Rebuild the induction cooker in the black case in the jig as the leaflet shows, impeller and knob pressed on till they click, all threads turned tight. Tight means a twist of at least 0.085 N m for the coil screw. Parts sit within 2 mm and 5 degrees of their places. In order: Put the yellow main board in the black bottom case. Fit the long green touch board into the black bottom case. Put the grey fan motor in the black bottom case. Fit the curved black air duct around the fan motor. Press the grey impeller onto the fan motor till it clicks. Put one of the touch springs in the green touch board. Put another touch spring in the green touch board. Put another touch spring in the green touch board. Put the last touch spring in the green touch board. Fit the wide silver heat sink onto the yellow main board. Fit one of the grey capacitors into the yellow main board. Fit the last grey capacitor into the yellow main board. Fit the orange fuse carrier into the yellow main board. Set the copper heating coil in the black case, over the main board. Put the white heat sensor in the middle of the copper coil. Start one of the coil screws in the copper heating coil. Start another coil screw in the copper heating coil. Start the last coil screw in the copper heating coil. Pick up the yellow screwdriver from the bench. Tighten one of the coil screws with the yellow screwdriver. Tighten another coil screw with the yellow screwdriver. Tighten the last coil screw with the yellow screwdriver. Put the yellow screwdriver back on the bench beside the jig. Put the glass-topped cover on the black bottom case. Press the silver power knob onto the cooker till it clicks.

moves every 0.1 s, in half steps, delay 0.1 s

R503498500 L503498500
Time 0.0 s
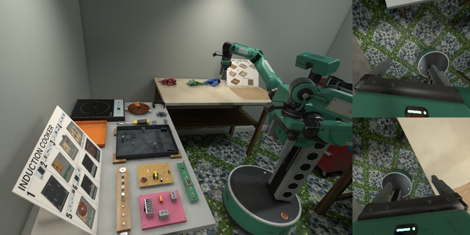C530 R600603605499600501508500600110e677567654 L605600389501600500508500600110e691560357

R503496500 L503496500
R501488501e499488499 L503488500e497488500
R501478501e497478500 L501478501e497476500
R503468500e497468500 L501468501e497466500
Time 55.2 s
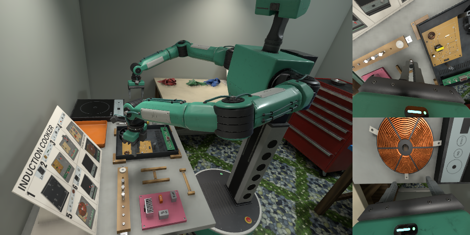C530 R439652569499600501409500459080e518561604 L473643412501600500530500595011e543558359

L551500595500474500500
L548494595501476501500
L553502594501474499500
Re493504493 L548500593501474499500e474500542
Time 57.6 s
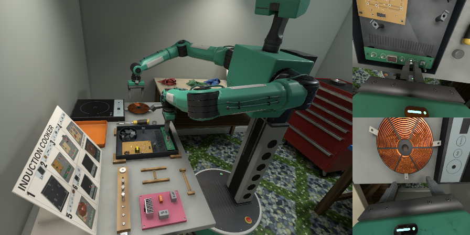C530 R439652569499600501409500459080e518561604 L503654472501600500475500597011e530567389

hold
hold
L501502499499500499511
hold
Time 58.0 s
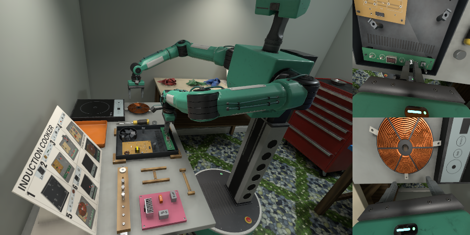C530 R439652569499600501409500459080e518561604 L503655472501600500475500597015e529567389

hold
hold
L504492499
L503464497501498501500e499478496
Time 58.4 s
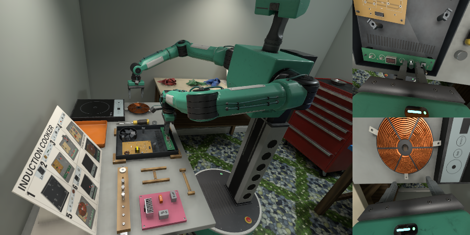C530 R439652569499600501409500459080e518561604 L503655472501600500475501597022e529567389

L497438489e502464484
L485436459500490500500e510464462
L474452430500482500500e518470446
L464474409500478500500e523480438
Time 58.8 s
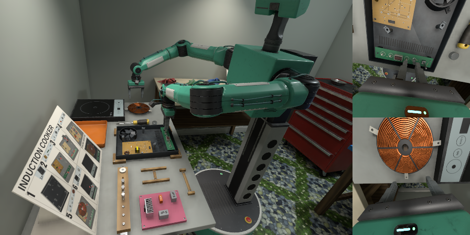C530 R439652569499600501409500459080e518561604 L500643464501600500468500595022e532559381

L462490401500476500503
L460498399500476500500
L459498398500476500500
L460500399500476500500e526500455
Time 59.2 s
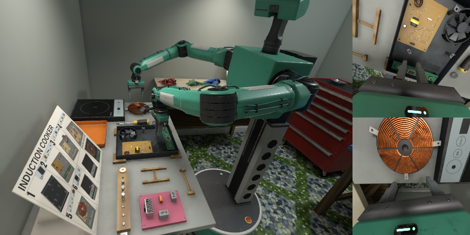C530 R439652569499600501409500459080e519562605 L490642442501600501451500587025e538558367

L460500399500476500500e526496458
L462500401500476500500
L460498399500474500500
L459496398500474500500
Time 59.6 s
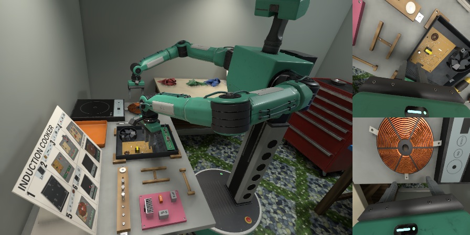C530 R439652569499600501409500459080e519561605 L481642420501600501435500576025e544558358

L459498398500476500500
L460500399499476501500e513502485
L460498399499476501500
L460498399499476501500
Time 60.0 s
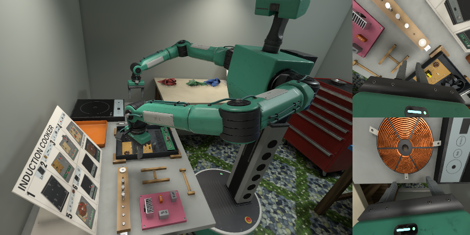C530 R439652569499600501409500459080e518560604 L471642398501600501422500563025e548559353

L462506403500476500500
L471516425500482500500
L482524450499488501500
L492516477499494501500
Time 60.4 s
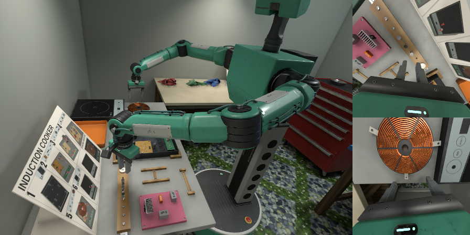C530 R439652569499600501409500459080e518561604 L464646381501600501414501551025e549563353

L500504494
hold
hold
L501518499
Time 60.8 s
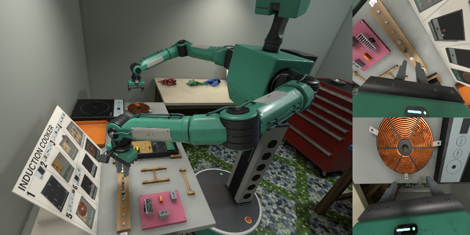C530 R439652569499600501409500459080e518560604 L464647381501600501414501551025e548563353

L501538499e491520514
L503542500e490518515
L503536500e491524514
L503528500e493522513
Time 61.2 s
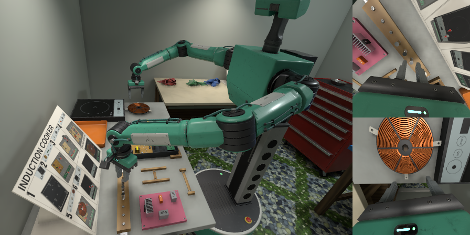C530 R439652569499600501409500459080e519561605 L464655381501600501414501551025e547567355

L504524499
L503512497
hold
hold
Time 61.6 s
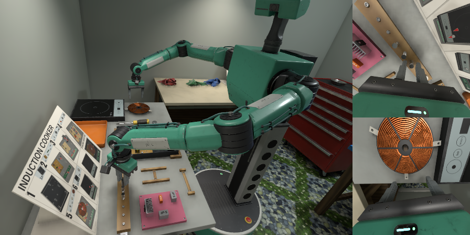C530 R439652569499600501409500459080e519561605 L464659380501600501414501551025e547569356

L503498500500500500475
hold
hold
hold
L504494499
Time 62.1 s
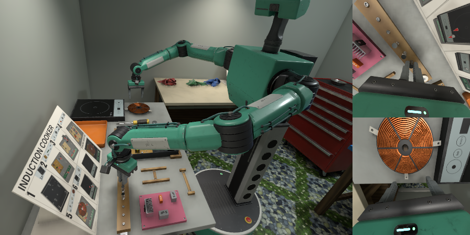C530 R439652569499600501409500459080e519561605 L464659380501600501414501551011e547569356

L503468500
L506440506
L517428528500496500500
L529436556500494500500e506460492
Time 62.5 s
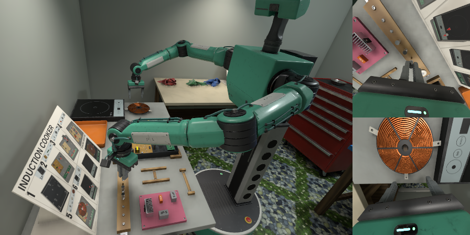C530 R439652569499600501409500459080e519561605 L465649383501600501413500550011e548564353

L540460575500494500500e497470500
L546486590500492500500e491488508
L547498594501492499500e490494513
L547498597501492499500
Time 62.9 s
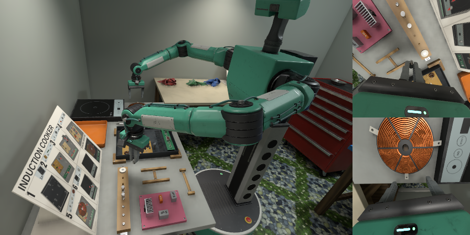C530 R439652569499600501409500459080e519561605 L474643402501600500411501545011e548558353

L548498595500492500500
L550500594500492500500
L547498594503492500500e476496529
L548498595501492499500
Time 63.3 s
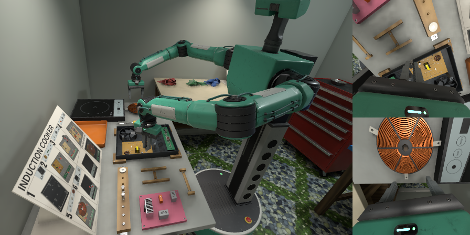C530 R439652569499600501409500459080e519561605 L484644423501600501408500539011e544557359

L548498595500492500500
L548498595500492500500
L548498593500490500500
L548498595501490501500e468502556
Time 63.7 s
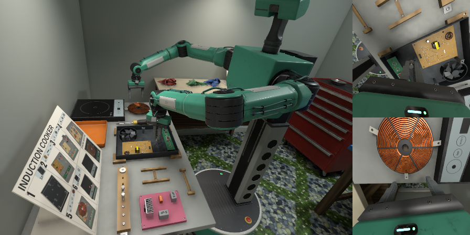C530 R439652569499600501409500459080e519561605 L495643444501600500405501533011e538557368

L547502594503492500500
L546506590501494499500
L536520566500494500500
L524530541
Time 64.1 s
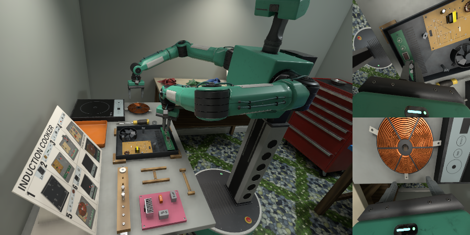C530 R439652569499600501409500459080e519561605 L504646463501600500404501527011e532559380

L511522517
hold
hold
hold
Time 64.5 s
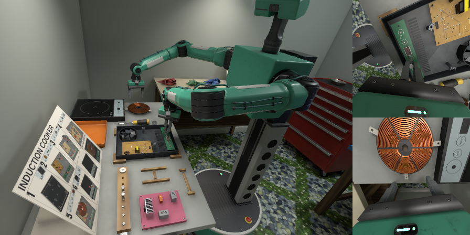C530 R439652569499600501409500459080e519561605 L505649465501600501404501527011e532562382

L504512499
L503524497
L501520499
L501510499e500506503
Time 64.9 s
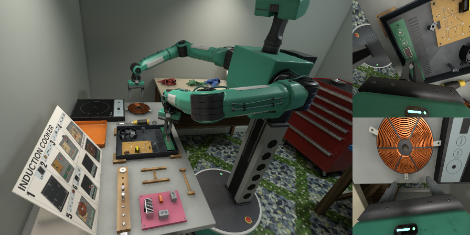C530 R439652569499600501409500459080e519561605 L505652465501600501404501527011e532564382

L503512497e498506507
L503516497e498510507
L503512500e499508504
hold
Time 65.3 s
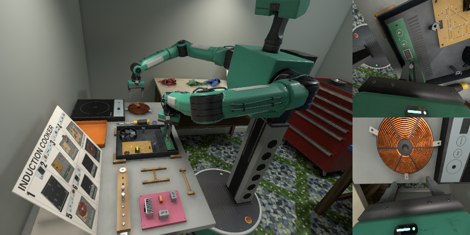C530 R439652569499600501409500459080e518561604 L505655465501600500404501527011e531565383

hold
hold
L501500499500500500511
hold
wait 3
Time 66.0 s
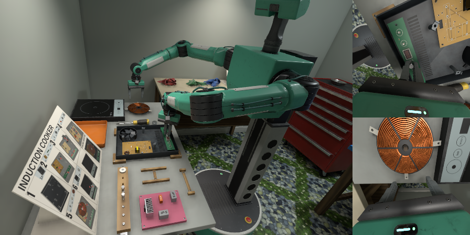C530 R439652569499600501409500459080e519561605 L505655465501600500404501527011e531565383

hold
L503494497
L502468493
L497444486
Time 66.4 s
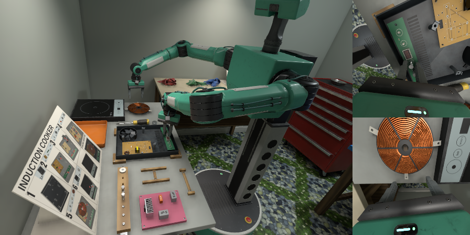C530 R439652569499600501409500459080e519561605 L505654465501600500404501527022e532563382

L484454455500504500500
L470476420500506500500
L463492402501506499500e530492437
L462498401500508500503e530490442
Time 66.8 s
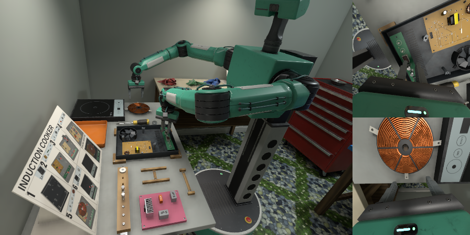C530 R439652569499600501409500459080e518561604 L500646453501600501405501530022e536559371

L462500401500508500500e529496449
L462500401500508500500e530498451
L462498403500508500500
L462498403499508501500
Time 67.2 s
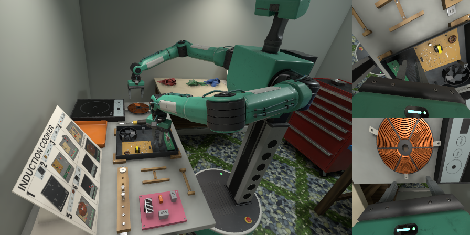C530 R439653569499600501409500459080e519562605 L490647431501600501407501536025e543558360

L463498402499508501500
L463498399500508500500e523504472
Re492496491 L463498402500508500500e517504480
L462500401499508501500e514504483
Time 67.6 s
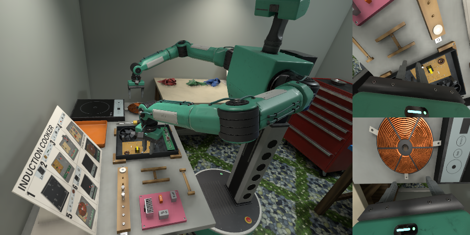C530 R439652569499600501409500459080e518560604 L481646410501600501409501542025e549558353

L464502403500508500500e510512487
L460494402500506500500e510510490
L462498403499506501500e503514497
L464498406499508501500e497514503
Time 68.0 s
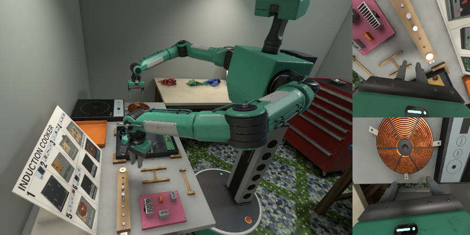C530 R439652569499600501409500459080e519561605 L472647388502600501411501546025e551560350

L471500422500506500500e497514506
L480498442500504503500e494508506
L489498469
hold
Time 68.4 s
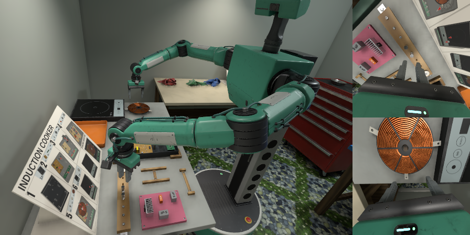C530 R439652569499600501409500459080e518561604 L466647373501600501414500550025e552562349

hold
L503518500
L503538500
L503542500
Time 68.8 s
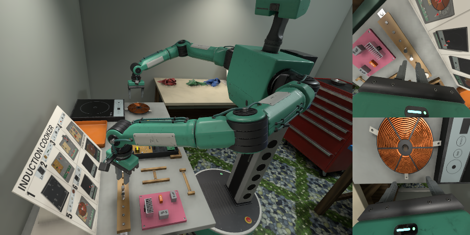C530 R439652569499600501409500459080e518561604 L466650373501600501414500550025e551564350

L501536499500502500500
L501530499
L503524500500500500500
L503512500
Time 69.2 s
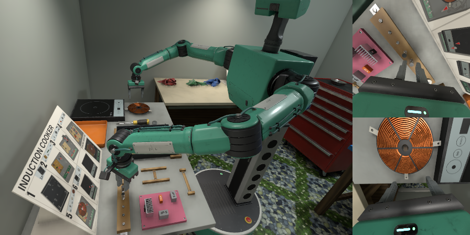C530 R439652569499600501409500459080e518561604 L466658373501600501414500551025e550569352

hold
hold
L503498500500500500475
hold
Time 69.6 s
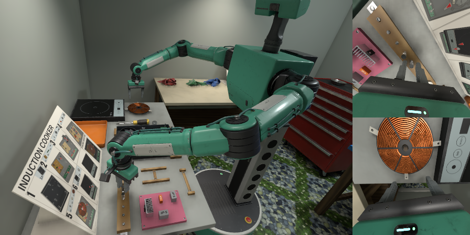C530 R439652569499600501409500459080e518561604 L466659373501600501414500551022e550569352

hold
hold
L504482501
L506452506e499476496
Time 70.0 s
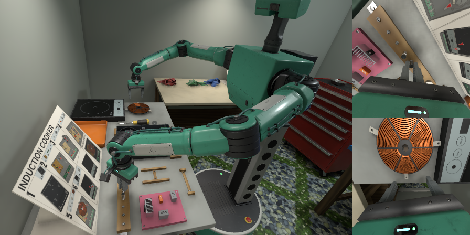C530 R439652569499600501409500459080e518561604 L466658373501600501414501551011e550568352

L515438524500506500500e504464490
L535448556500516500500e506468489
L547470580500524500500e503474494
L551486590501526499500
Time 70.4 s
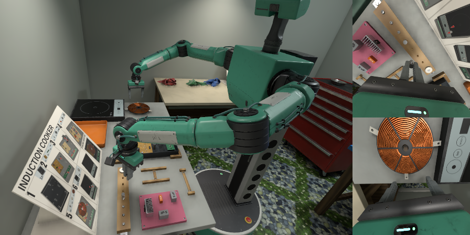C530 R439652569499600501409500459080e519561605 L472647384501600500420500560011e552560349

L553496594501528499500
L554500595500528500500
L553498594500526500500
L555498594501528499500e481494521
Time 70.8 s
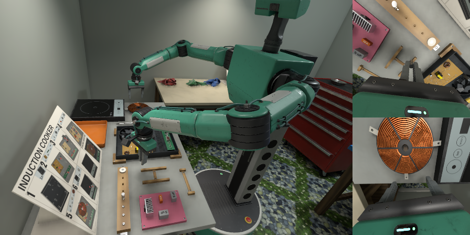C530 R439652569499600501409500459080e518561604 L483647405501600500434500575011e551559350

Re494508494 L554498593501528499500
L553500594500526500500
L553500594500526500500e473500532
L553496594500528500500e470496541
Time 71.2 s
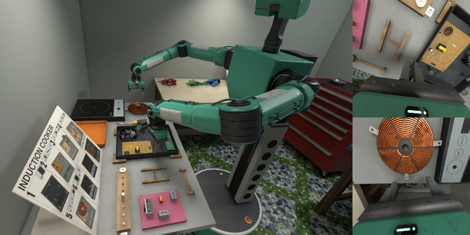C530 R439652569499600501409500459080e519562605 L495647426501600500451500587011e546558356

L554498593501528499500e470502541
L553498594503526500500e465502550
L548504584500524500500e470510546
L537506567500520500500e475514541
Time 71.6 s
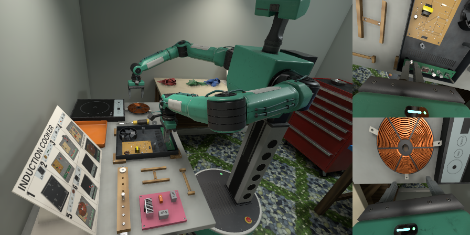C530 R439652569499600501409500459080e519561605 L505647445501600500469500595011e539558366

L528510543501512499500e483512531
L513506516
L503500500500502500500
hold
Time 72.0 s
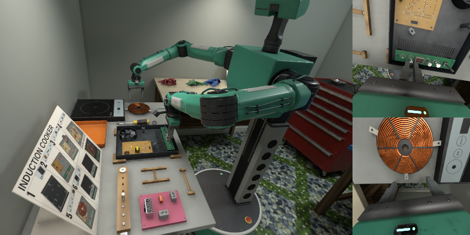C530 R439652569499600501409500459080e519561605 L509649451501600500475500597011e537560369

hold
hold
L503512500
L503524500
L503522497
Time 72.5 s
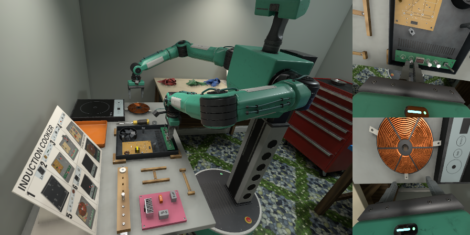C530 R439652569499600501409500459080e519561605 L509650451501600500475500597011e537561370

L503512497
L503512500
L503516500
hold
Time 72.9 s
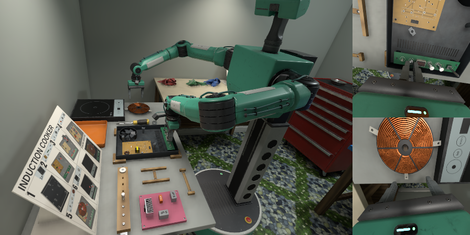C530 R439652569499600501409500459080e519561605 L509654451501600500475501597011e537564370

L501502499
hold
hold
L503500500500500500511
hold
